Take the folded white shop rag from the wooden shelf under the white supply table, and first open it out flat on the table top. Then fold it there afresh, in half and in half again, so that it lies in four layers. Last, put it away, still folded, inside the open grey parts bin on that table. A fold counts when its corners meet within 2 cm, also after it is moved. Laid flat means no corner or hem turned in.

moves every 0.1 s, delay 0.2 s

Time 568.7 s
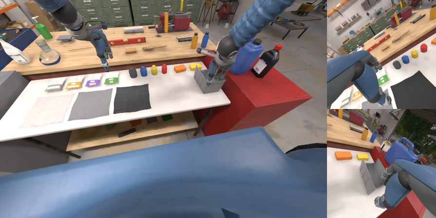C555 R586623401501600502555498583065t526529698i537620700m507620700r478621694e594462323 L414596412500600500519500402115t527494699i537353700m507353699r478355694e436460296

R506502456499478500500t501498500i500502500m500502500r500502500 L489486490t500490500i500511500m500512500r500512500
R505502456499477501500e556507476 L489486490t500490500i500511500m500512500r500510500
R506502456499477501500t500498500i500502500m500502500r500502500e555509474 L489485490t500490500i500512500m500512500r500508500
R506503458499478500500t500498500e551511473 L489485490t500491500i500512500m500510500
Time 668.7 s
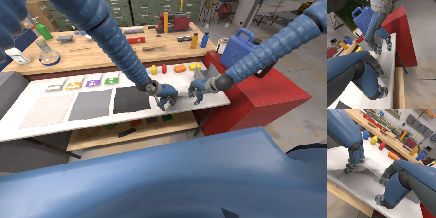C555 R560657387500600501476499597054t527536697i537615699m507617699r478617694e626500335 L510657371500600501425501434057t527467698i537385700m507383700r478384693e448494319

R500480509t500501500m500499500 L493482507500481500500t500495499i500502500m500502500r500498500e525486486
R501483510t500503500i500499500r500498500 L492484508500478500500t499500500i500499500m499500500e527488486
R500484510500501500500t500506500i500497500m500499500r500497500 L491485510500477500500t500496500i500502500m500501500r500497500e529489485
R500485510t500501500i500498500 L490486510500476500500t500501500i499500500e525492487
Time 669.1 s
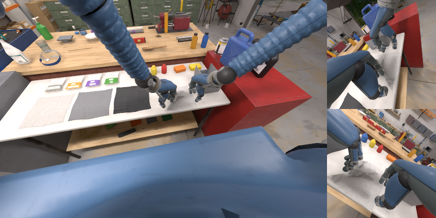C555 R560649389500600500476500597058t526533698i537617700m507617699r478618694e625491332 L508650374500600501437501422051t527463698i537388700m507385699r478388693e453486314

R500486510t500505500i500496500m500498500 L490487510500477500500t500497500i500502500m500501500e518495491
R501486511t500499500i500499500m501500500r500499500 L490487509500478500500t500499500i500499500r500501500e511496494
R500486510t500503500i500497500m500499500r500499500 L491487510500478500500t500496500i500501500e507497496
R501485511t500499500i500499500m500501500r500498500 L490487510500478500500t500501500i500499500r500502500e505498497
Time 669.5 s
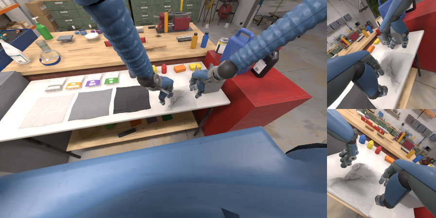C555 R560645393499600500477500597051t527538698i537613700m507616699r478615694e622487331 L505645378501600501461501408048t526461698i537389699m507386699r478386693e460482309

R501485511t500503500i500497500m500499500 L490486510500477500500t500498500i500502500m500501500r500501500e505500498
R501485511t500501500i500499500m500496500r500497500 L490486510500477500500t500502500i500499500m500499500r500501500e505500498
R500485511r500498500 L490486510500476501500t500498500i500501500m500501500e506501499
R500485511501501499500i500499500m500496500r500498500 L490488509500478501500t500494499i500503500m500502500e504503501
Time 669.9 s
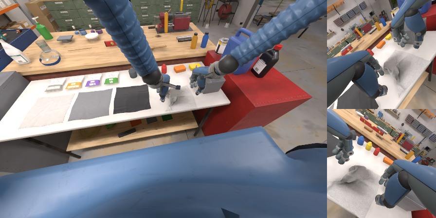C555 R561641397500600500477500597049t527539698i537611700m507616699r478613694e620483329 L502641381501600501487501401046t527460698i537389699m507386699r478388693e461479307

R500487509t500502500i500498500m500501500 L491490507500482501500t501490498i500505499m500503499e498505504
R500491505t499500500i500499500m500499500 L493492504500487500500t500502500i500500501m500501500e493507507
R500494503t500501500i500499500 Li500498500m500501500e494507507
Ri500501500m500498500 Lm500501501
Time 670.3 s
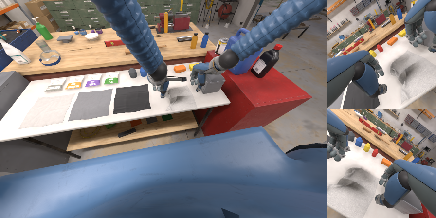C555 R561637401500600500477500597045t527540698i537609700m507612699r478611694e617479328 L500638385500600501511501401037t527453696i537392699m507388699r478388693e461478306

Lt500503501i500499500
hold
hold
hold
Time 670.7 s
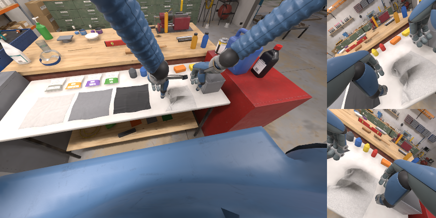C555 R562636402500600500477500597044t527540698i537610700m507610699r478611694e616478328 L499637385500600501516501401045t526460698i537389700m507389700r478388693e460479307

hold
L498499500
hold
hold
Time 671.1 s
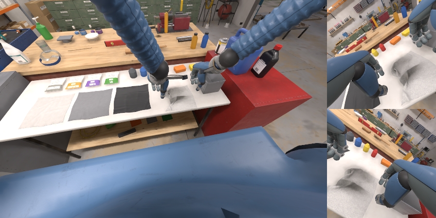C555 R561636402500600501477499597044t527540698i537610700m507610699r478611694e616478328 L499637385500600501515501401045t527461698i537389700m507389700r478388693e459479307

hold
R497501498t500497500i500503500m500503500r500503500 L493497499e486506508
R494505498500501500500t500495500i500505500m500504500r500505500 L486495499500501500500e469506512
R490511499t500487500i500512500m500512500r500513500 L475492499500502500500e448507516
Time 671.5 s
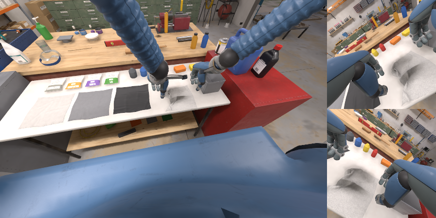C555 R561636402500600501477499597044t527540698i537610700m507610699r478611694e616478328 L499637385500600501515501401045t527461698i537389700m507389700r478388693e459479307

R486515500500502500500t500496500i500503500m500503500r500503500 L467491499500503500500e443504514
R484517499t500491500i500508500m500509500r500508500 L462491498500503499500
R484517499501502500500t500497500i500502500m500502500r500502500 L461490499500504499500
R486518498t500489500i500511500m500511500r500511500 L461491499499504500500
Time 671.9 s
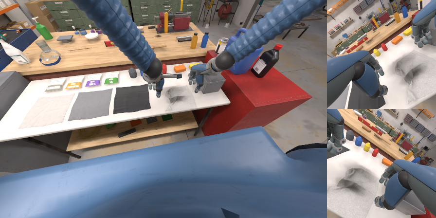C555 R558640402500600500479500598061t526531698i537618700m507619699r478620694e614481331 L491635386500600502513502401045t527461698i537389700m507389700r478388693e446479311

R486518498501501501500t500483500i500517500m500517500r500517500 L461492499499504500500
R487518498501501501500t500479500i500521500m500521500r500520500 L460493500499504500500
R487517498m500515500r500515500 L460494500500503500500
R487517498 L459495500500503500500
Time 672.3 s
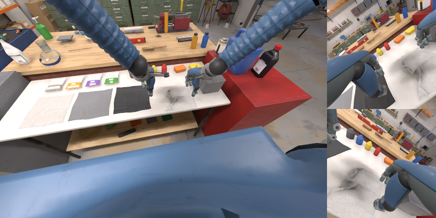C555 R554647402500600501481499598091t526517698i537634700m507634700r478635694e612487336 L479632386500600501508501400045t527461698i537389700m507389700r478388693e432476310

R487516498 L461496500500503500500
R489514498 L466497500500503501500
R492511498e496517510 L474498500e480504499
Re499513506 L484498499500501501500e490504501
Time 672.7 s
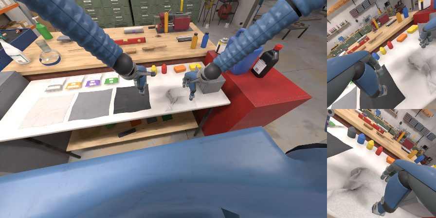C555 R550653402500600501481499598113t526505698i537644700m507644699r478645694e610493340 L466631386501600502504502400045t527461698i537389700m507389700r478388693e420475308

R498502498 Le497504502
hold
L499499499500500500500
hold
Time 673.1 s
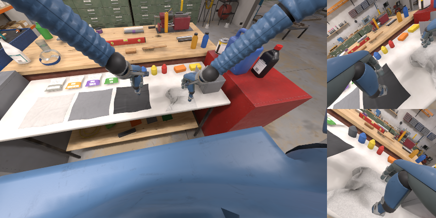C555 R549655402500600501481499598113t526505698i537644700m507644699r478645694e609496342 L461631387500600502502502400045t527461698i537389700m507389700r478388693e414475307

hold
hold
R500500499
R500503499 L499498498
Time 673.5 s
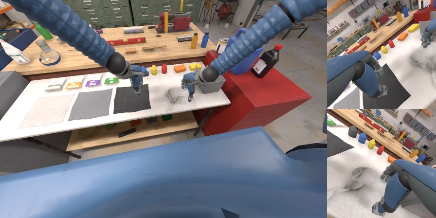C555 R549656402500600501481499598113t526505698i537644700m507644699r478645694e610496342 L461631387500600501502501400045t527461698i537389700m507389700r478388693e413475307

R500507499
R499510499
R499509499
R499507499
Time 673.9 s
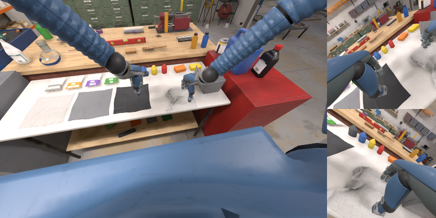C555 R549657402500600501481499598113t526505698i537644700m507644699r478645694e610498343 L461631387500600501502501400045t527461698i537389700m507389700r478388693e413475307

R499503499
hold
hold
hold
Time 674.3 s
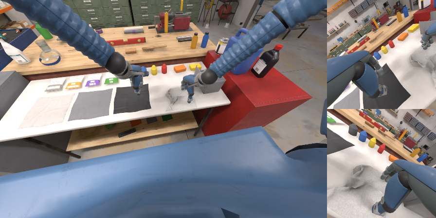C555 R549660402500600501481499598113t526505698i537644700m507644699r478645694e610500344 L461631387500600501502501400045t527461698i537389700m507389700r478388693e413475307

R500504498
R501508498
R501508498
R500504499
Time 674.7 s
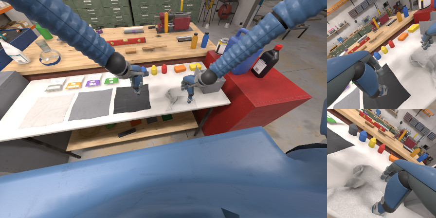C555 R549661402500600501481499598113t526505698i537644700m507645699r478645694e610501344 L461631387500600501502501400045t527461698i537389700m507389700r478388693e413475307

hold
hold
hold
R500500499
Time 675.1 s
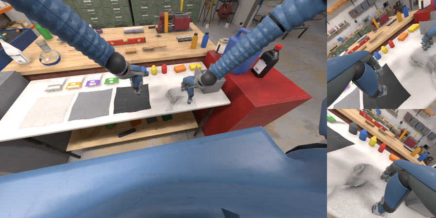C555 R549663401500600501481499598113t526505698i537644700m507644699r478645694e610503345 L461631387500600501502501400045t527461698i537389700m507389700r478388693e413475307

hold
hold
hold
R499500498500499500500
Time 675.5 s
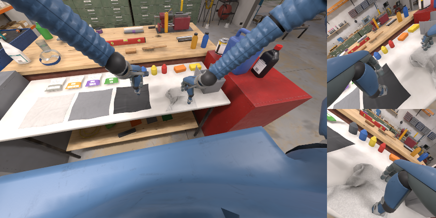C555 R549663402500600501481499598113t526505698i537644700m507644699r478645694e610503345 L461631387500600501502501400045t527461698i537389700m507389700r478388693e413475307

R497500497500496500500
R494500496500491500500
R491500493500485500500
R487500491500480500500t501500501
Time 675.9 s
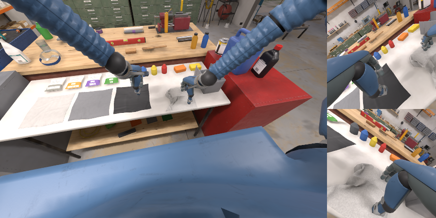C555 R548663401500600501479499598113t526505698i537644700m507645699r478645694e610503345 L461631387500600501502501400045t527461698i537389700m507389700r478388693e413475307

R486500489500477500500m500501501
R485500489500476500500
R485500489500476501500
R484500488500476501500m500499500r500494500
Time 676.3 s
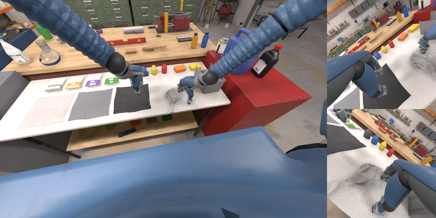C555 R544663399501600501458499591113t527505699i537644700m507645700r478645694e612503344 L461631387500600501502501400045t527461698i537389700m507389700r478388693e413475307

R484500488500475501500t500504500i500498500m500498500
R485500488500475501500t500508500i500495500m500497499
R485500489500475501500t500510500i500495500m501497500
R485500489500476501500i500496500m501497500r500498500
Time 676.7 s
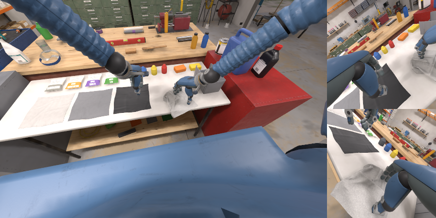C555 R539663396500600501434499575112t527506699i537643700m507644700r478640694e616505343 L461631387500600501502501400045t527461698i537389700m507389700r478388693e413475307

R485500489500476501500t500505500m500497500r500497500 L499499499
R486500487500476501500t500502500i500498500m500497500r500495500
R485501486500476501500m500497500
R485500484500476501500t500499500r500497500
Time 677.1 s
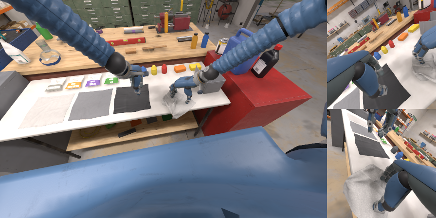C555 R534663393500600501415500553101t526513699i537638700m507640699r478638694e619508343 L461631387500600502502502400045t527461698i537389700m507389700r478388693e413475307

R485500483500476501500r500498500
R484501482500476501500
R484501480500476501500e497522507
R485501480500476501500t501500500e494521508
